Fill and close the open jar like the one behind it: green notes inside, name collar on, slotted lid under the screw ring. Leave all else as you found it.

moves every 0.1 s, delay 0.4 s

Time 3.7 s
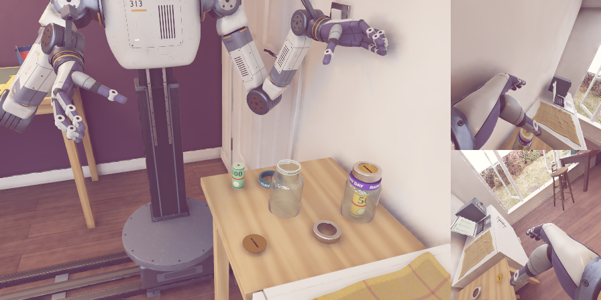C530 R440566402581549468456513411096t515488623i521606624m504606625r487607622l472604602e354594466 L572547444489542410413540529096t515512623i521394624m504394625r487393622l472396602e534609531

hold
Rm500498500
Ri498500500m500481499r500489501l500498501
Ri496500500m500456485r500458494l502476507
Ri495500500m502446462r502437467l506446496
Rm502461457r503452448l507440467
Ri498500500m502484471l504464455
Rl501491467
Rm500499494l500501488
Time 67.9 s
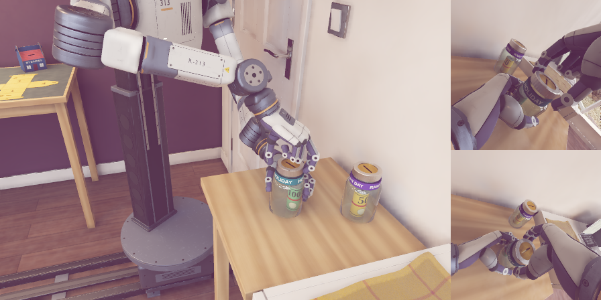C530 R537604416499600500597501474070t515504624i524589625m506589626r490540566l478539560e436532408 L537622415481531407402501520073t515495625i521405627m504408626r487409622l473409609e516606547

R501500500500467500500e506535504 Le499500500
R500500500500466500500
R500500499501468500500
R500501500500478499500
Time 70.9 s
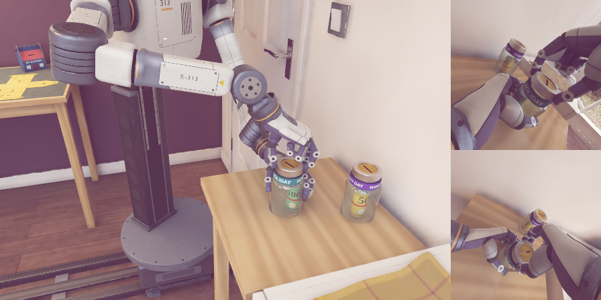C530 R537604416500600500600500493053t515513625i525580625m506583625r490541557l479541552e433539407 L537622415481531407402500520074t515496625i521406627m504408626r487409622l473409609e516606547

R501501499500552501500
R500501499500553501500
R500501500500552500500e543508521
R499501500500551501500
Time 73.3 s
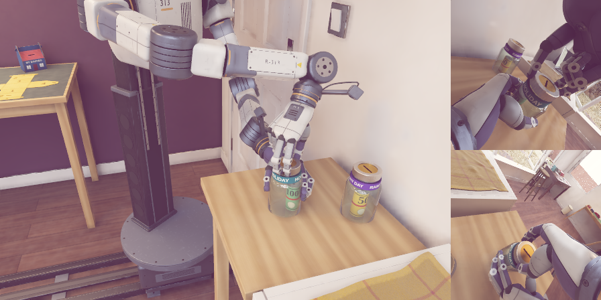C530 R538604415500600499436499423051t511514624i525577625m508583626r490543556l478542551e473543428 L536621415479531407403501523073t513496624i521408627m504408626r488409622l473409609e517606547

Rt505512499i498494499m499493499 Lt502488500i500503500m500505500r500502500l500499500
R499502501t500499500i500501500m500501500 L504501499t500501500i500499500m500499500r500499500
Rt500497500i500503500m500503500 Lt500502500i500497500m500496500r500496500l500497499
Rt500496499i500505500m500505500 Lt500503500i500495500m500494500r500494500l500496498
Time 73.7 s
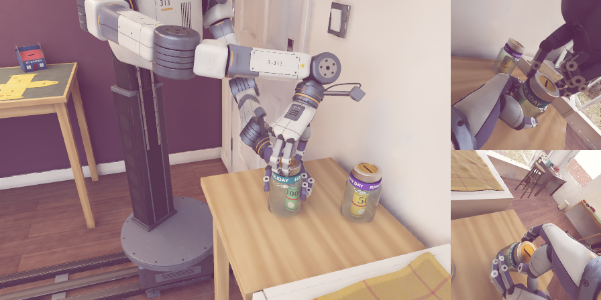C530 R538604415500600498431499427051t512515624i525577625m508583626r490543556l478542551e474544430 L536621415478531407403501523073t513496624i521408627m504408626r488409622l473409609e517606547

Rt502484499i499516500m499516500r500498503l500498503 Lt501515498i500492499m500487500r500490500l500488494
Rt503478499i499524499m499519500r500499503l500499503 Lt502515497i500492498m500489499r500491500
Rt503486500i498517499m499510499r500498506l500499504 Lt501508499i500493498r500492499
Rt502497500i498504499m499499499r500500504l500500503 Lt501500500i500495498l499496498
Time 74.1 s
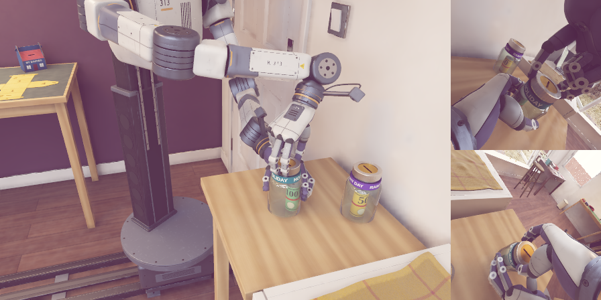C530 R537604415500600499430499429056t511511624i526579625m508586626r490543556l478542551e474544430 L537621415480531407402501522079t513501624i521406627m504407626r488407622l473408608e517606547

Ri499497501r500500504 L499500500t500497501
Rt500502500r500500502l500500502 Lr500499500
Rt500501500r500500502
Ri500499500r500500502
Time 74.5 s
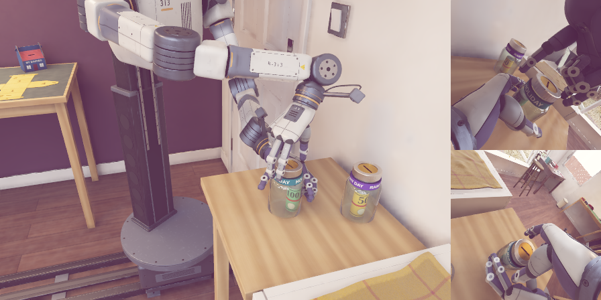C530 R538604415500600500429500429096t514491624i525603625m507603626r490541560l478541555e474544430 L537622415481531407402500520096t515515622i522397625m504394625r488396622l473398603e517606547

Rl501500501
Rr500499501
Rr500499501l501499501
hold
hold
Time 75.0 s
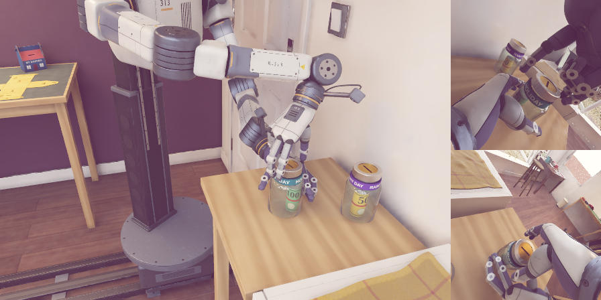C530 R538604415500600500429500429090t515494624i524599626m506599625r490541565l478541558e474544430 L537622415481531407402500520096t515512623i521399626m504394625r488393621l472396602e516606547

R500499500l500499501
hold
R500497500
R500490500e499487498
R499481501e501478497 L500499501
R496470503e496471494 L502497509
R492463505e494465493 L504494518e505504509
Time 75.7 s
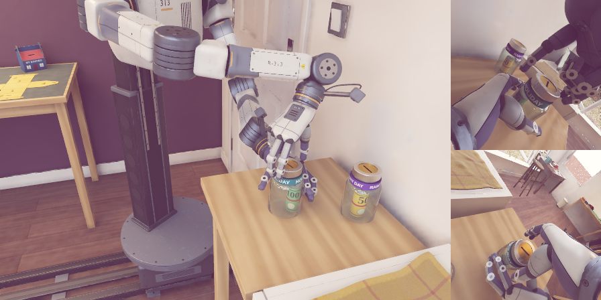C530 R538604415500600500429500429090t515494624i524599626m506599625r490540566l478539560e474544430 L537622415481531407402500520096t515512623i521399626m504394625r488393621l472396602e516606547

R486459509e489458491 L505491528500499500500e510504528
R481461512e486455492 L504489535500497500500e510505534
R482471511e487462495 L500489540500493500500e498510535
R488482507e492473499 L497488539499489500500e485513530
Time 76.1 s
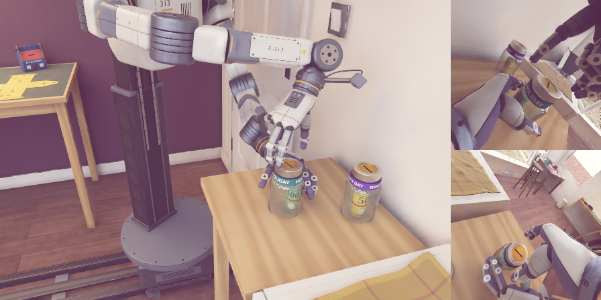C530 R537594416500600500429500429090t515494624i524599626m506599625r490540566l478539560e474536428 L538621417481531407402500520096t515512623i521399626m504394625r488393621l472396602e517607548

R494492503e496487500 L496490529499489500500
L497494518500492500500
L499498508500495500500
hold
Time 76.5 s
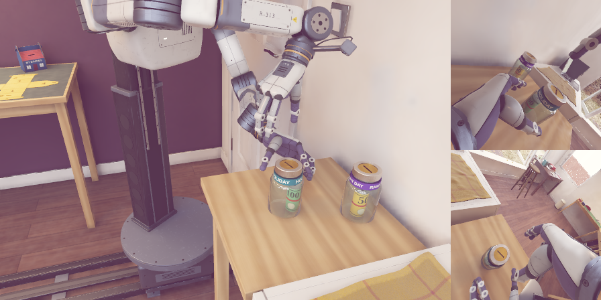C530 R530580420500600500430500429090t515494624i524599626m506599625r490540566l478539560e469519425 L539616432488531406401500513096t515512623i521399626m504394625r488393621l472396602e519609561

hold
hold
hold
hold
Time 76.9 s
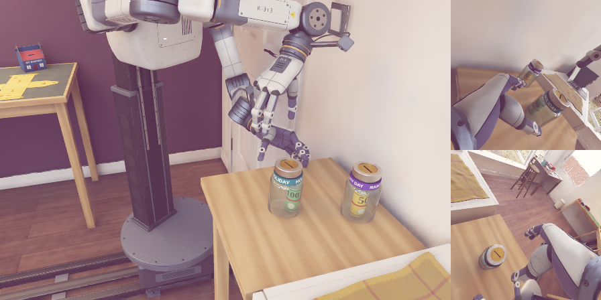C530 R529579420500600500429500429090t515494624i524599626m506599625r490540566l478539560e468516425 L538614439498531405400500503096t515512623i521399626m504394625r488393621l472396602e514613567

hold
hold
hold
hold
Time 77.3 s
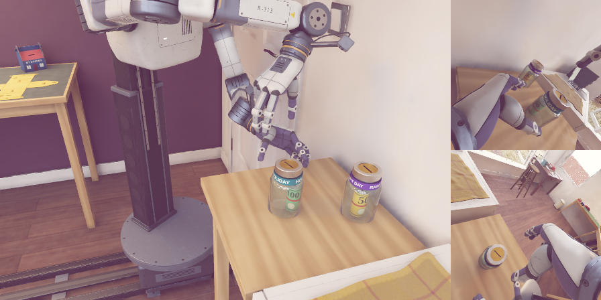C530 R529579420500600500429500429090t515494624i524599626m506599625r490540566l478539560e468516425 L538614439498531405400500503096t515512623i521399626m504394625r488393621l472396602e513613567

hold
hold
hold
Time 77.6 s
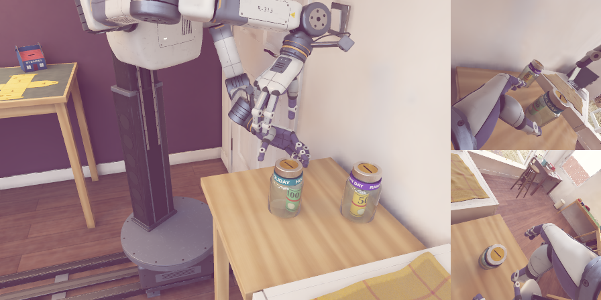C530 R529579420500600500429500429090t515494624i524599626m506599625r490540566l478539560e468516425 L538614439498531405400500503096t515512623i521399626m504394625r488393621l472396602e513613567

hold
hold
hold
hold
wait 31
done
